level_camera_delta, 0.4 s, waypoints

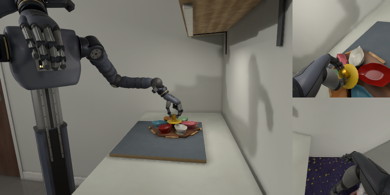R -224 -7 456, 0 100 -1, 63 0 -77, 96, tips 15 -12 123, 21 106 124, 4 106 125, -13 107 122, -28 104 102. L 149 326 1087, 1 100 0, -93 0 36, 25, tips 15 -26 124, 23 -67 125, 6 -64 124, -10 -43 56, -22 -42 51. Base. Camera 1250, -1 19 98, 100 6 0

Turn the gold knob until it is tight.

R501501499500500500500t500500500 L500500499500493500505t500504500i500497500m500497500r500501500l501500500 B500500500
